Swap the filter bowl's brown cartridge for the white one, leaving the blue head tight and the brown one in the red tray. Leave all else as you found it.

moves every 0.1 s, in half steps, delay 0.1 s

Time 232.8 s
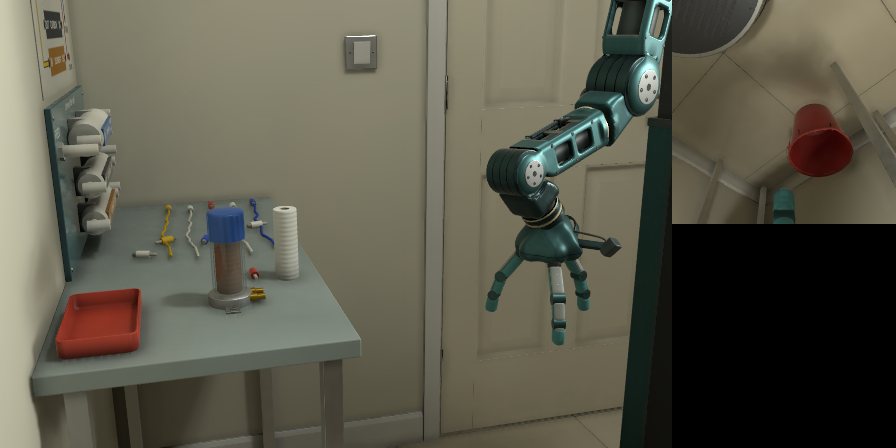C516 R578611515500600500413500451148t500416653i573542653m427542653e611527542

hold
R495498503502508502500t500506500i495497500m505497500
R487496508503518505500t500512500i490494500m510494500
R473490520505540509500t500511500i490494500m510494500
R456482534508564515500t500508500i491495500m509495500
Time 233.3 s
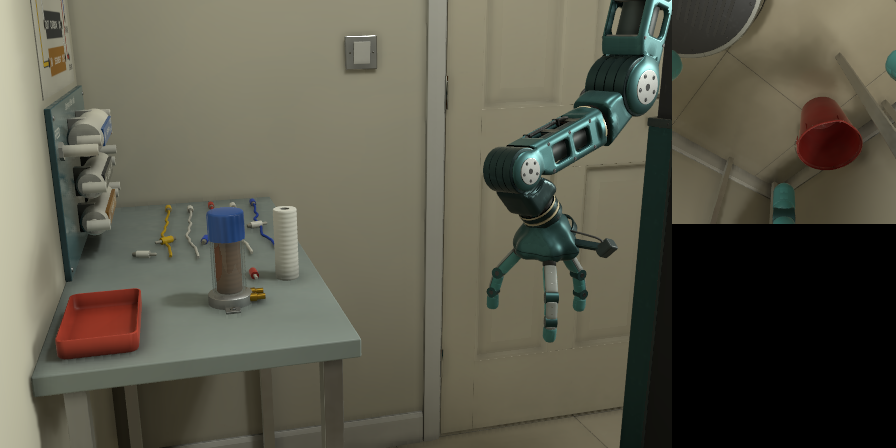C516 R575611516497600502408498461133t500425653i565537653m435537653e611527543

R447478544512576516500t500506500i491495500m509495500
R442474546514580514500t500505500i491495500m509495500
R440468548514582514500t500506500i491495500m509495500
R442466548512582514500t500507500i491495500m509495500
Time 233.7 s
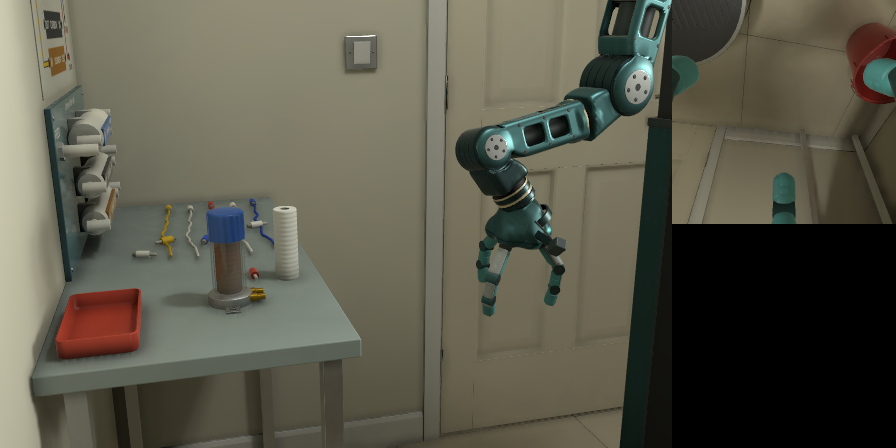C516 R562604528491598517404487525108t500434653i553530653m447530653e609527547

R442464550512582512500t500508500i492495500m508495500
R441460554513582510500t500508500i496498500m504498500
R439458555511582510500t500508500i497498500m503498500
R441456556511582510500t500499500i496498500m504498500
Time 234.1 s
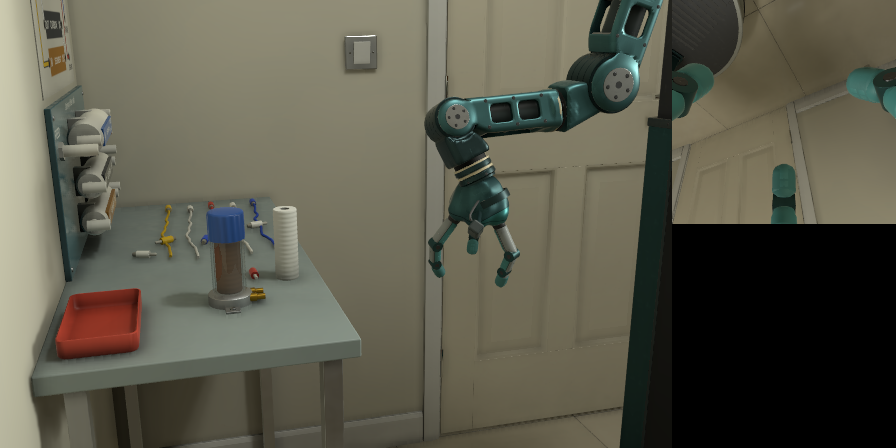C516 R549596540498596529438476575091t500445653i546526653m454526653e603526549

R441452556511582508500t500507499i484491497m516491497
R443452558509582507500t500501500i500500499m500500499
R443450558507582507500t500504500i504502500m496502500
R443448558507582505500
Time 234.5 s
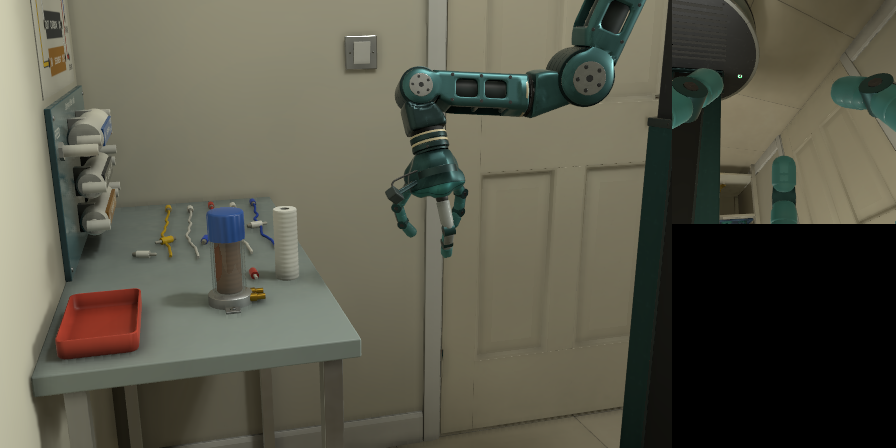C516 R537585553513594532495469595082t500447653i541524652m459524652e594523553

R444448560507582505500
R444448560507584507500
R447448559507584507500
R447448559505582507500
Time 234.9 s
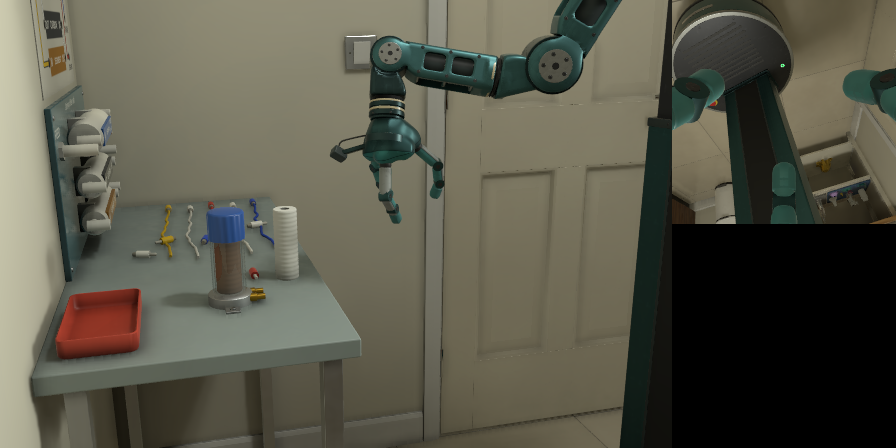C516 R525573566527593523554465577085t500449653i544525652m456525652e584518559

R445450558505582507500
R445450558505582509500
R445450558504582511500
R445454558504582513500
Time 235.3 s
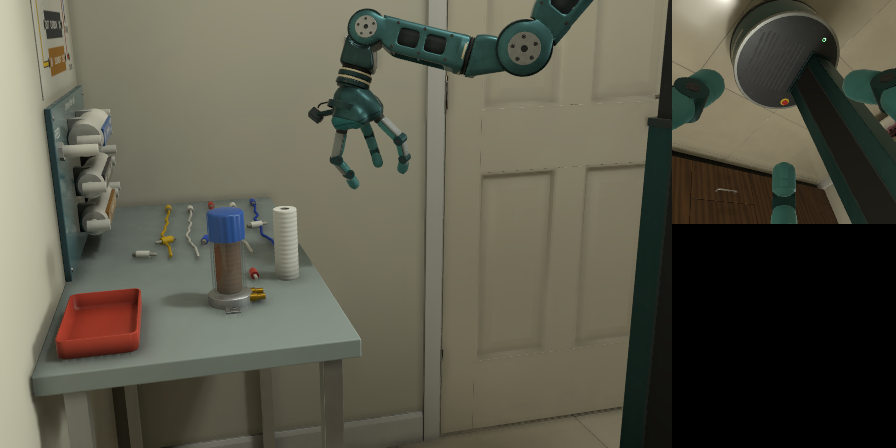C516 R513562579531595507590468529085t500449653i544525652m456525652e575511566

R454464550504568511500
R469476534505544509500
R483486516503522505500
R495494505502508502500
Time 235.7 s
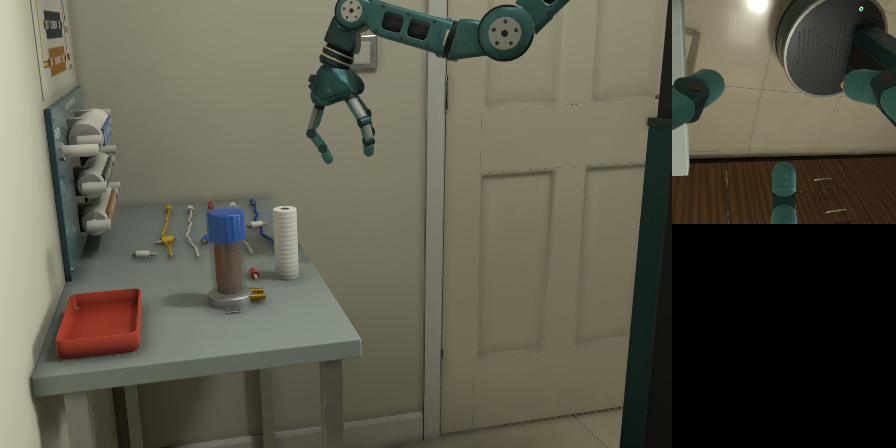C516 R505557587526597498596474494085t500449653i544525652m456525652e570507569

R500500500
R500502498500500500500
hold
hold
B504500501
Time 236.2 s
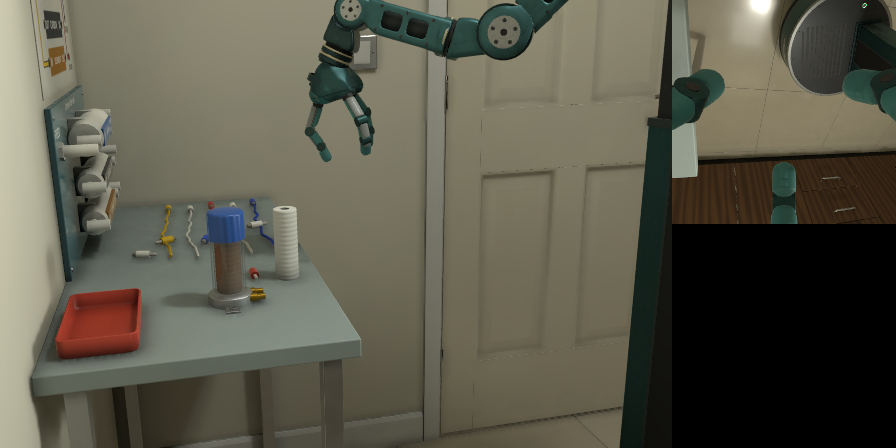C516 R505556587526597498596474492085t500449653i544525652m456525652e570506569

B514500505
B526500509
B539500514
B549501518
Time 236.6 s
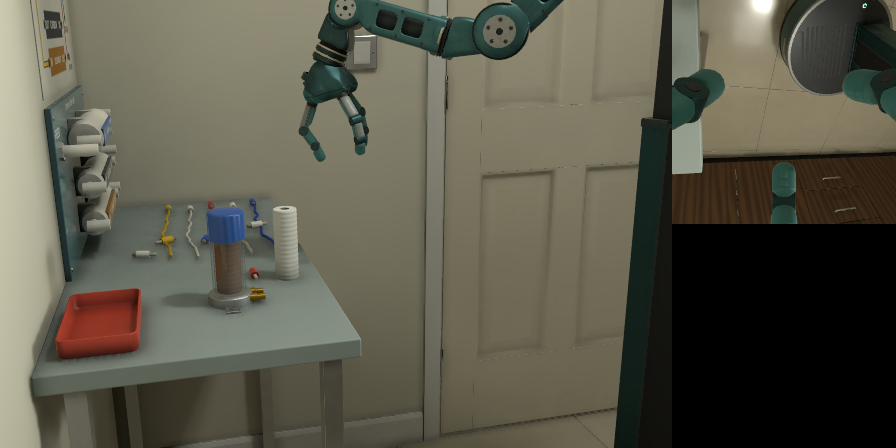C516 R501556583525597498597475493085t500449653i544525652m456525652e565506565

B557501521
B561501520
B562501521
B559501521
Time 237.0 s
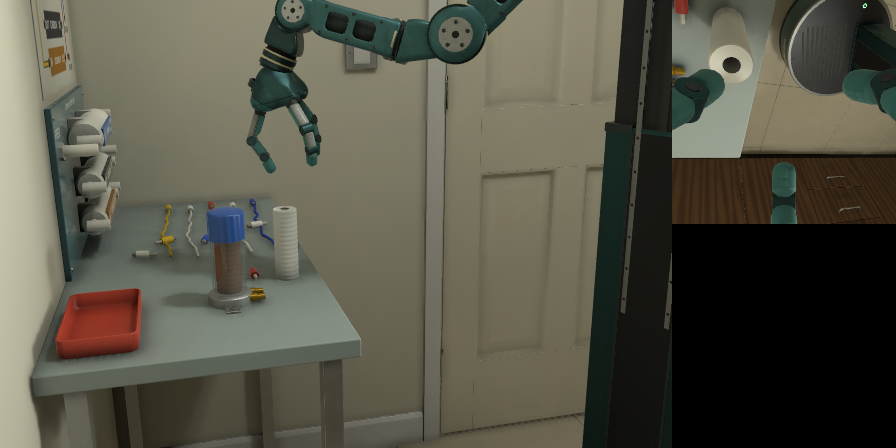C516 R475557558526597500597474500085t500449653i544525652m456525652e539506543

B555501519
B547501516
B537501513
B524500508
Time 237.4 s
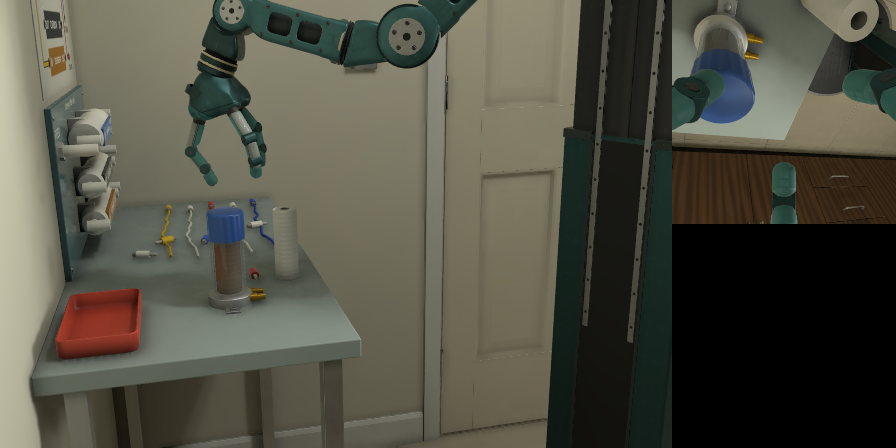C516 R457557539526597501596474505085t500449653i544525652m456525652e525506530

B511500502
hold
hold
hold
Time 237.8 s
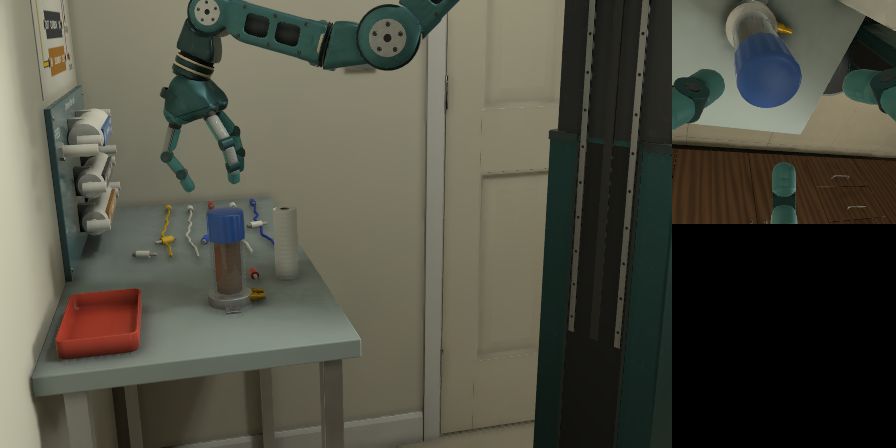C516 R452557533526597502596474506085t500449653i544525652m456525652e519506525

hold
hold
R496510493t500504500i496498500m504498500
R499518491500498500500t500505500
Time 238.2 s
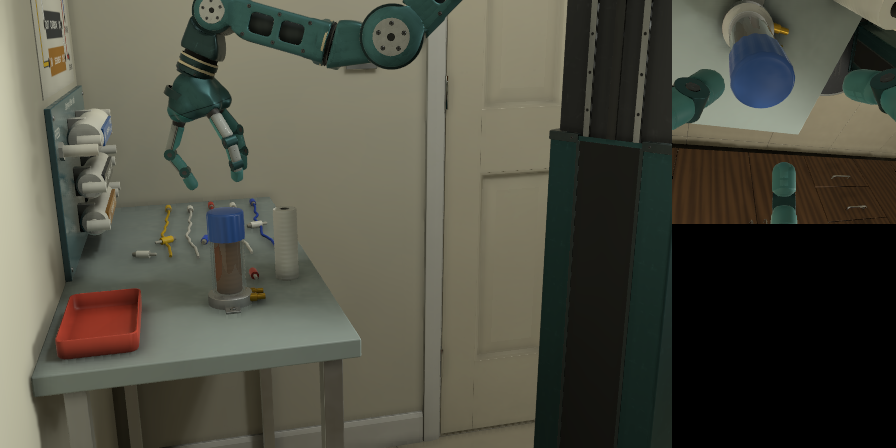C516 R452557533526597502596474506085t500449653i544525652m456525652e520506525

R498530493t500505500i496498500m504498500
R498542493500498500500t500505500i496498500m504498500
R497546495t500503500
R499548498t500511497i486492497m514492497
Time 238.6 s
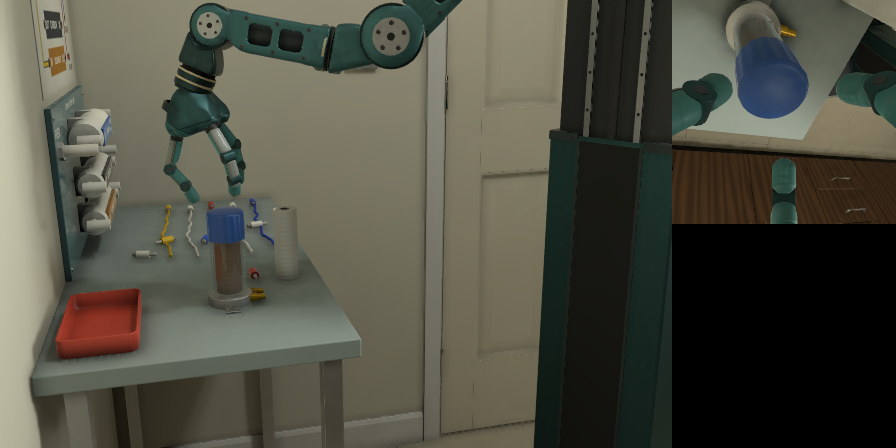C516 R452564531526596502596474507073t500456653i539523652m461523652e519506524

R500548500t500502500i498499500m502499500
R500546500
R500536500t500496501
R500526500
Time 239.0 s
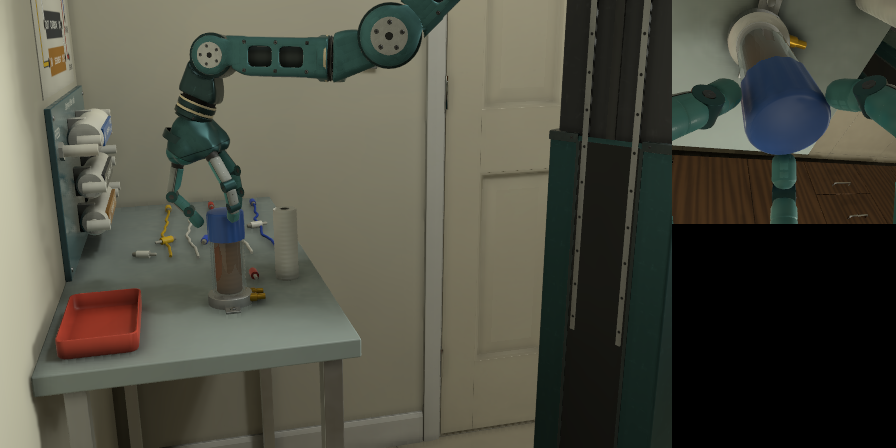C516 R452573531526596502596474507064t500459652i535520652m465520652e519505525

R500514500
hold
hold
hold
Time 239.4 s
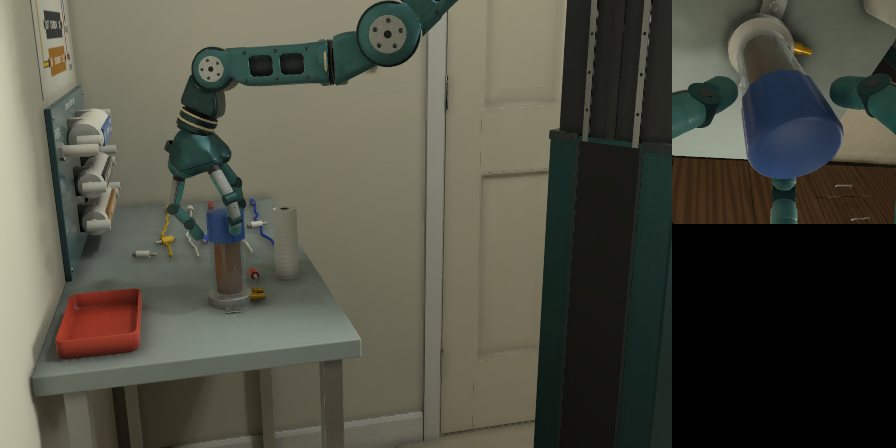C516 R452577531526597502596474508068t500458652i536521652m464521652e519505525

R500498500500498500500t500503500i498499500m502499500
R500500500500496500500t500508500i493496500m507496500
Rt500502500i499499500m501499500
R501500498500498500500t500507499i491495498m509495498
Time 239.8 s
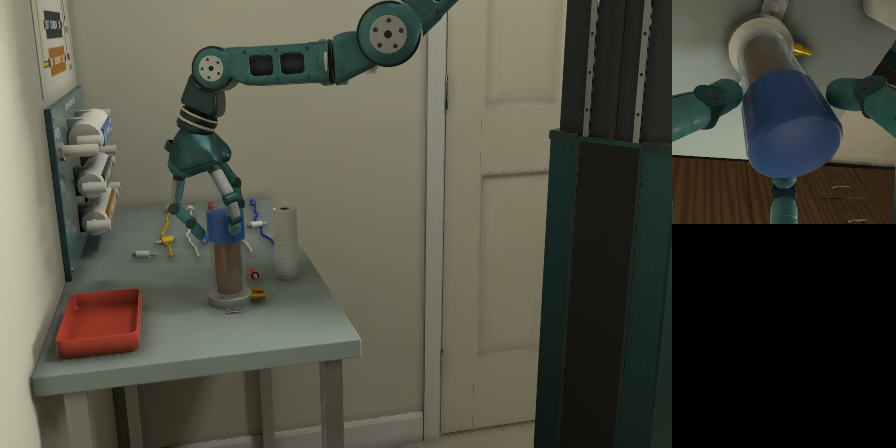C516 R452577531526597503596474509060t500463652i533519652m466519652e519505525

R500500500500498500500t500514495i481489493m520489493
R500500500500494500500t500523492i471483487m530483487
R498498499500480500500t500521491i470482485m530482485
R499498498500462500500t500520492
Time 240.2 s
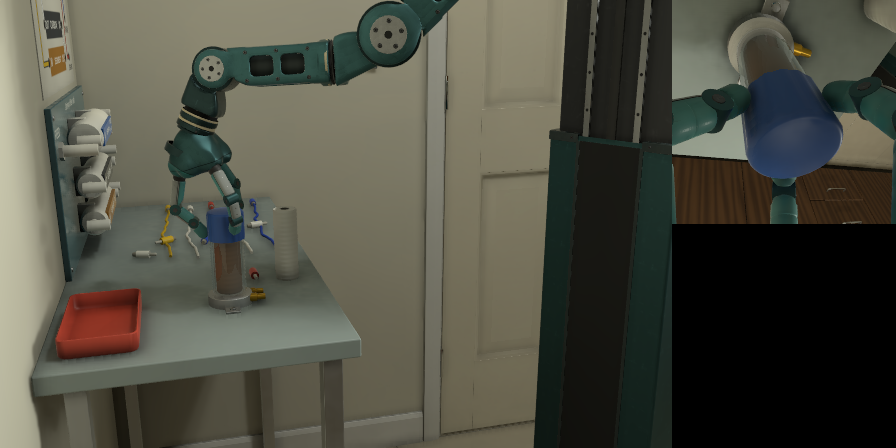C516 R452577531526597504595474516054t500467651i531518652m468518652e519505525

R501498498500434500500
R501498498500408500500
R502498499500396500500i471483486
R502498501500394500500
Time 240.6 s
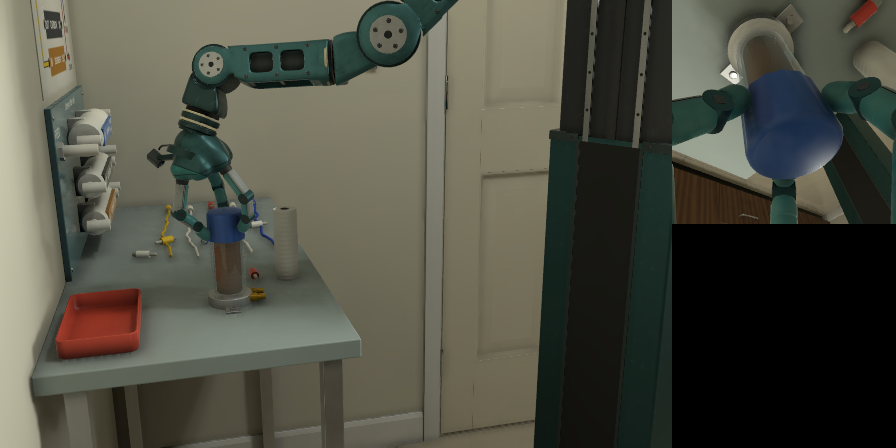C516 R452577531520597517575474561053t500467651i531518652m468518652e519505525

R501498502499394498500
R501498502501394498500
R501498504500394500500
R501498504500394500500
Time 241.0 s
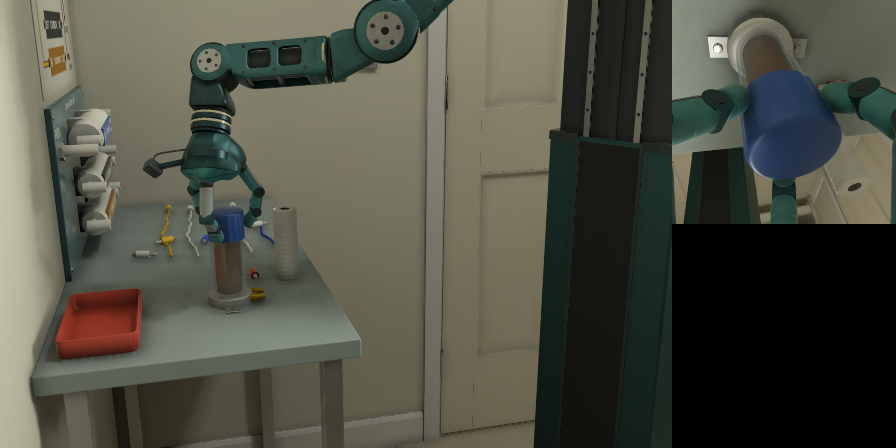C516 R453577530502596526509474596053t500467651i531518652m468518652e517504525

R500498506500394500500
R498498508501394498500
R498498508502394499500
R496498507502394501500
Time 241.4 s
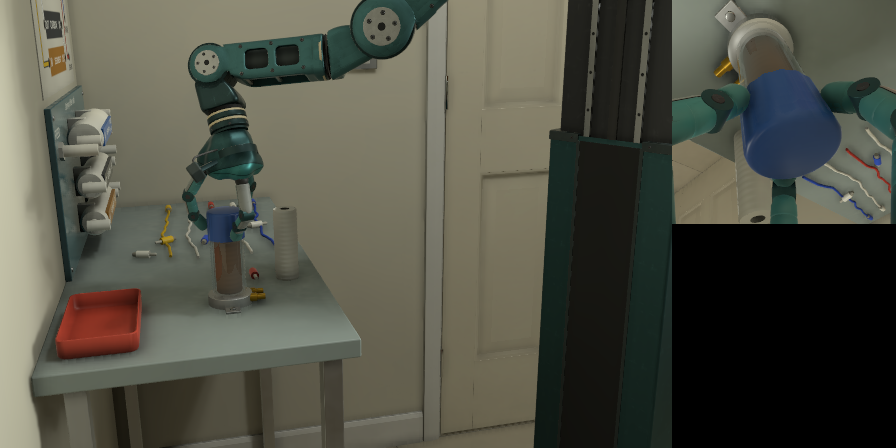C516 R454577531481597517429474566053t500467651i531518652m469518652e516502525

R493498508502396501500
R493498508502396501500
R491498508502394501500
R492498506502394501500
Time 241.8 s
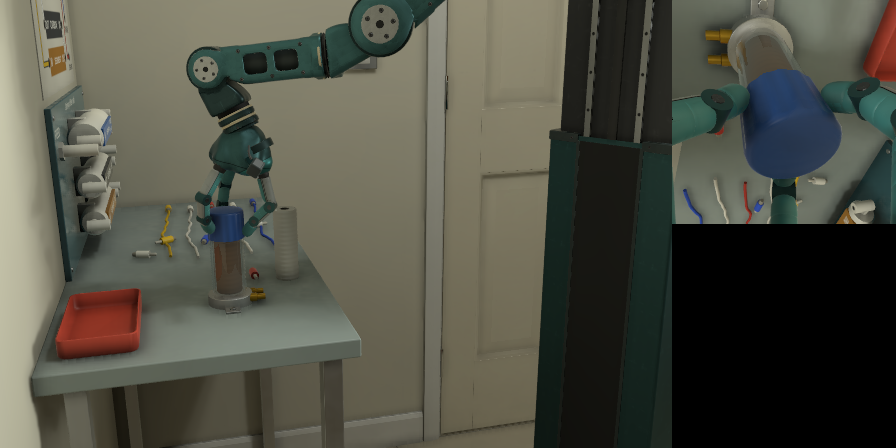C516 R454577531474597501404474506053t500466651i531518652m469518651e515502525

R490498505501394502500
R490498505501394502500
R491498503501394502500
R489498501501394502500
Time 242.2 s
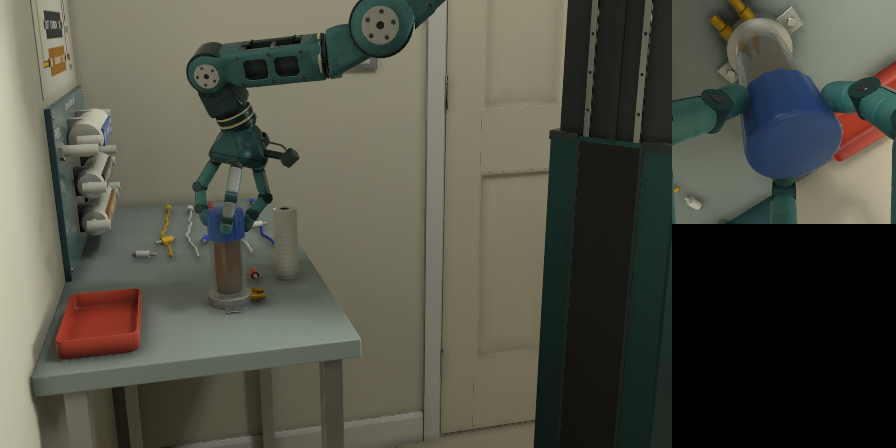C516 R454577532483597480436474428053t500467651i531518652m469518651e516502525

R489498501501394502500
R490498499499394502500
R492498500499394502500
R492498498499394502500
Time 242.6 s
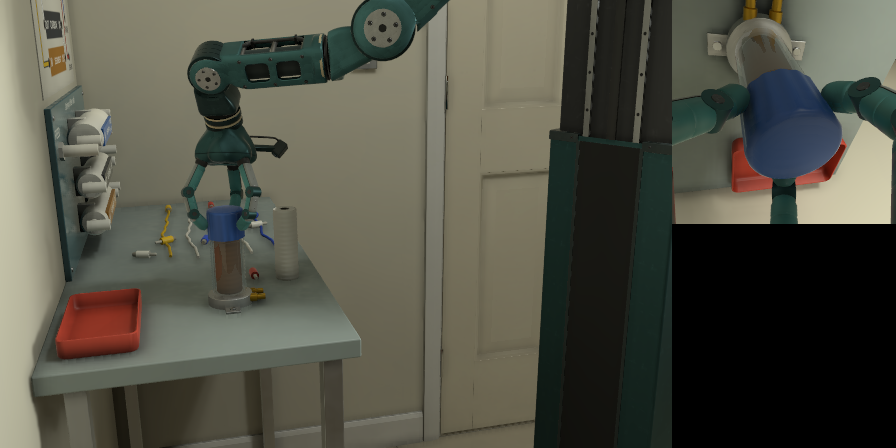C516 R453577532503596474507473404053t500467651i531518652m469518651e517504524

R495498496499396502500
R495498496499396504500
R497498497498396501500
R499498496498402501500
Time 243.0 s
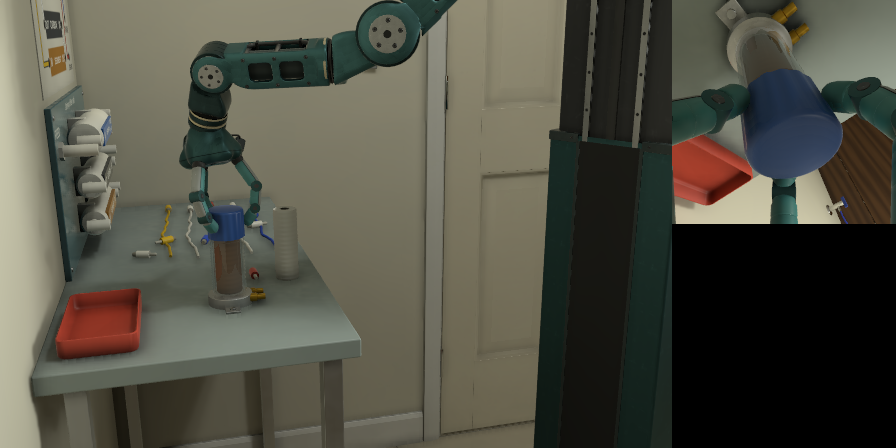C516 R452576532519597482567474431053t500467651i531518652m469518651e518505524

R499498498499424502500
R501498498500450500500
R502498501500476500500
Rt500519493i470484486
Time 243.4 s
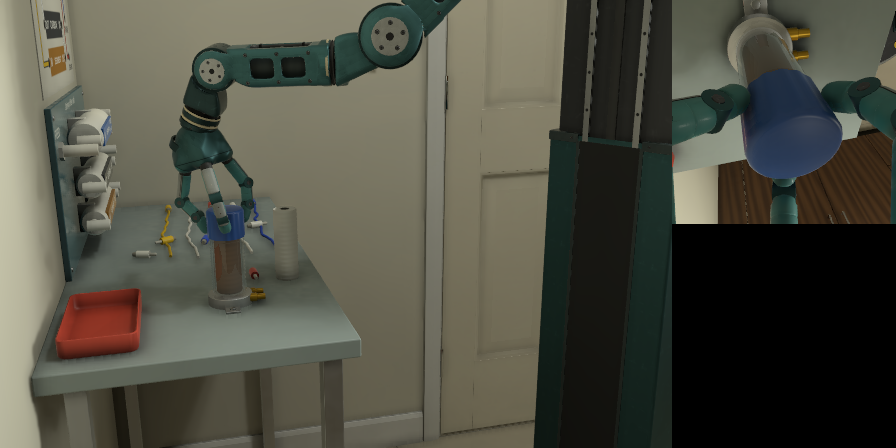C516 R452576532525597494593474473053t500467651i531518652m469518651e519506524

R502498501498500499500i470484486
Ri470484486
Ri470484486
Rt500515495i477488490m523487490
Rt500505499i492496498m508495498
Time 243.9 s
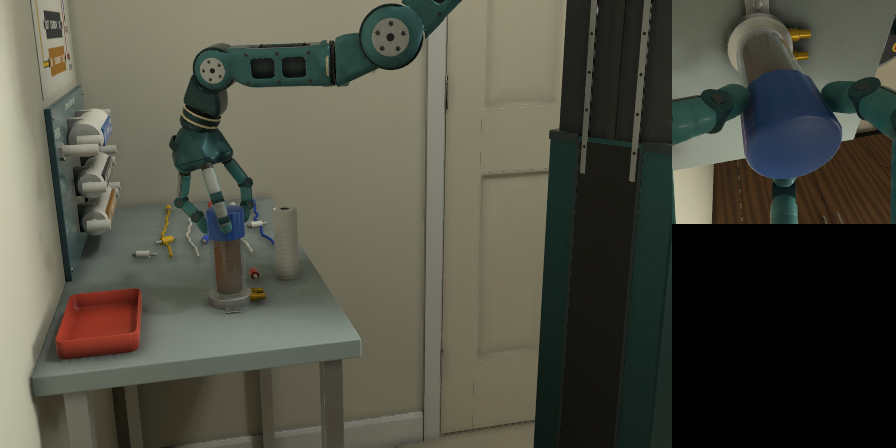C516 R452576532525597493593474473054t500467651i531518652m468518652e519506524

R502498501500502500500t500499500i501500500m500500501
Rt500499500m499500500
R502500501501506498500t500498500i501501500m499500500
R501500502499520498500t500498500i501501500m499501499
R501500502500538500500t500497500i503502500m498501500
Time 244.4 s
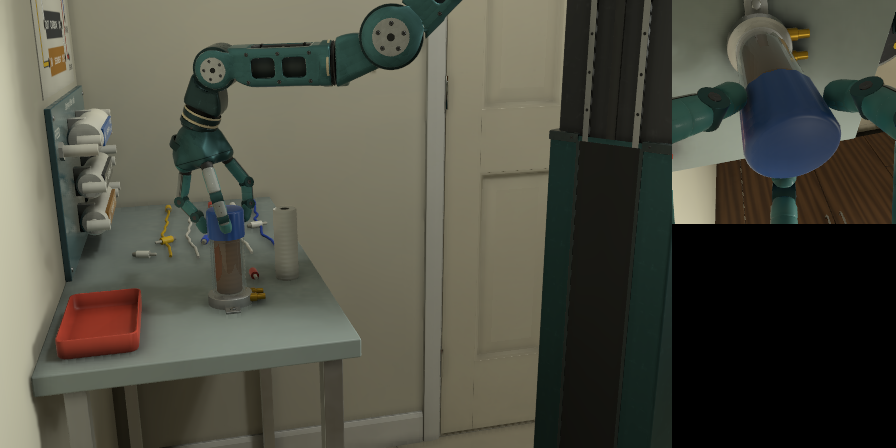C516 R452576532525596492591474468059t500464651i533519652m466520652e519506524

R501498502500566500500
R504498501500588500500m499501500
R503500503500600500500t500498500
R502500501502604501500t500498501
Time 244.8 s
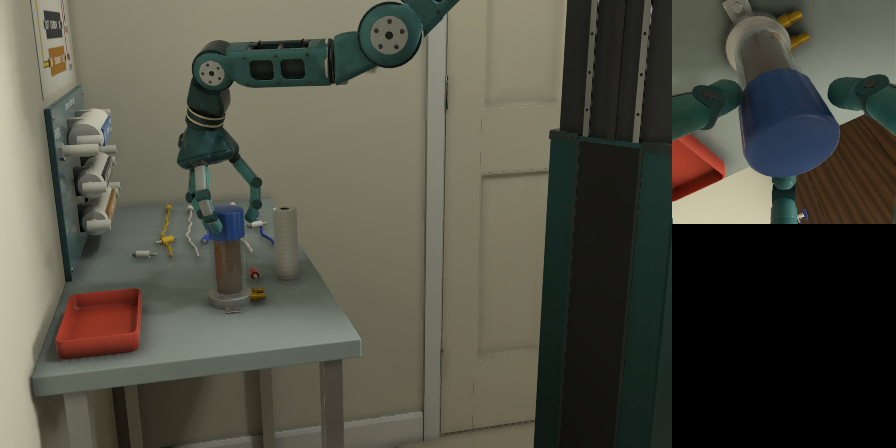C516 R453576532519596481569473432064t500461651i535520652m465520652e519506524

R502498501502606501500t500498501
R502500499500606500500i501501500
R502500499501604498500t500499500m499500500
R502498499501604498500t500499500
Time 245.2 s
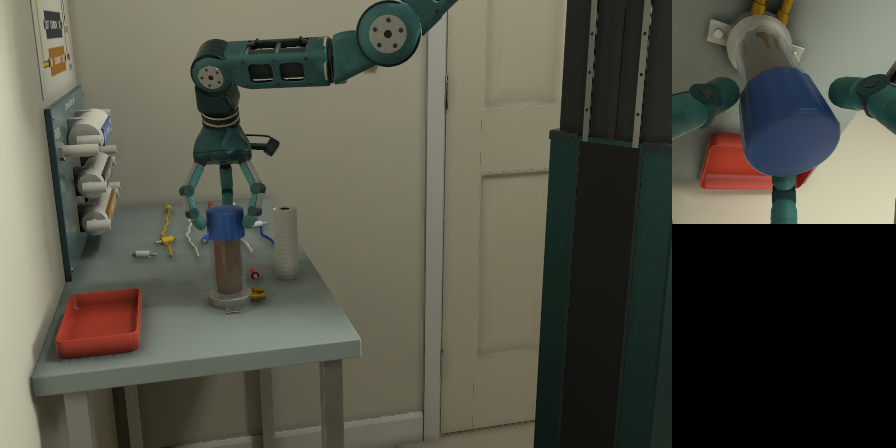C516 R453576532497596474489474404066t500459652i536521652m464521652e517504524

R502498499500604500500
R502500499500604500500
R502500499500606500500
R503500497500604500500
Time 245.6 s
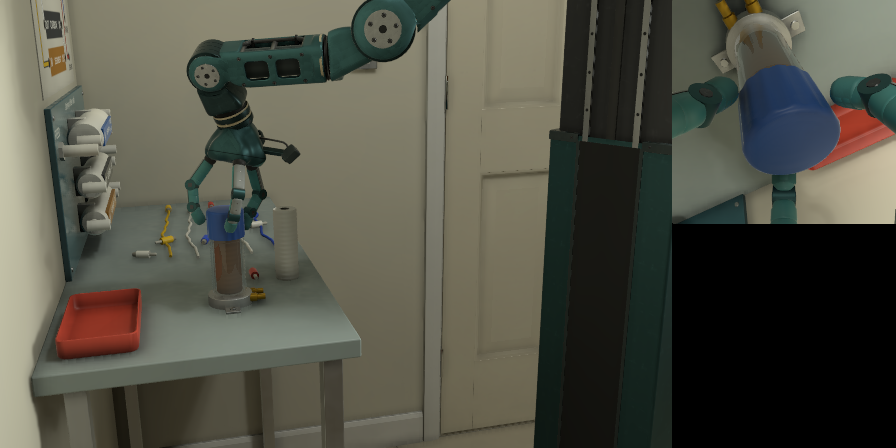C516 R453576532481596482430474433067t500458652i537521652m464521652e516503524

R501500496498604499500
R499498498498604499500
R499498498500606500500
R501500498500604500500
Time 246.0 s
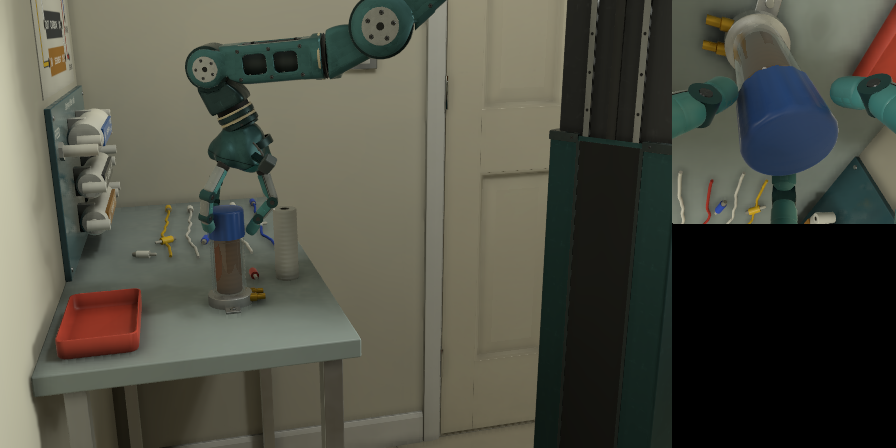C516 R453576532474596504405473513067t500458652i537521652m464521652e516502525

R501500498498604499500
R498498499500606500500
R496500499500604500500
R498500499500604500500
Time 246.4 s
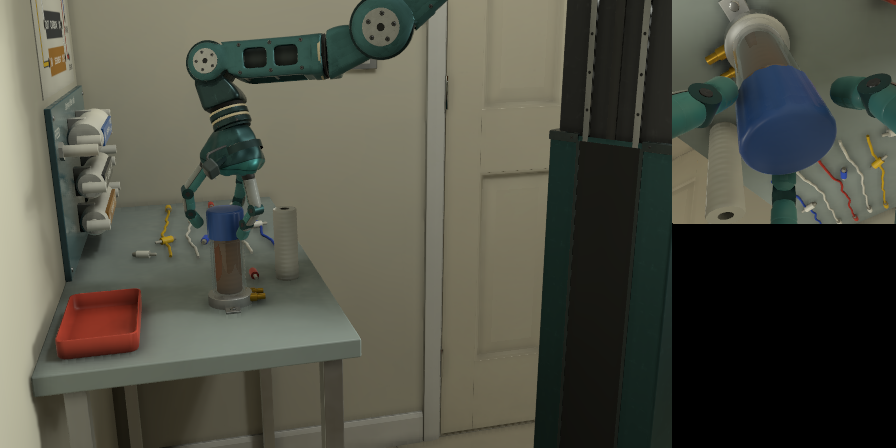C516 R453576531484596522443473578067t500458652i537521652m464521652e516503525

R498500499500606500500
R498500499499606502500
R498500501499604502500
R499500502500604500500
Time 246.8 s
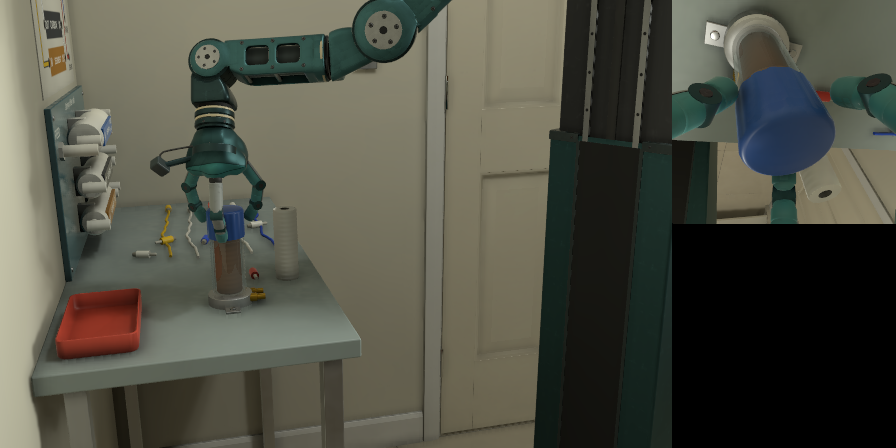C516 R453576531504596526517474595067t500458652i537521652m464521652e518505525

R498498501500604500500
R498500501499604502500
R498500501499602502500
R499500502500596500500
